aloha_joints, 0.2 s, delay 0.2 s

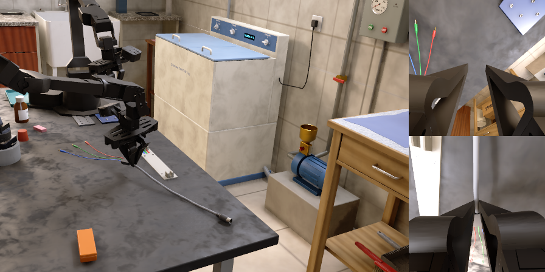R joints 54 41 63 7 70 -94, 369 -12 839, -3 14 -99, -56 -82 -10, 5. L joints 56 -14 121 -8 69 38, 243 248 945, 15 1 -99, 35 94 6, 24. Camera 616 -1035 1346, -6 93 -37, 99 9 7
[0.972, -0.246, 2.109, -0.137, 1.210, 0.657, 0.37, 0.937, 0.716, 1.106, 0.117, 1.227, -1.646, 0.07]

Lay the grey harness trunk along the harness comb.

[0.972, -0.246, 2.109, -0.137, 1.210, 0.657, 0.37, 0.862, 0.734, 0.967, 0.125, 1.238, -1.521, 0.01]
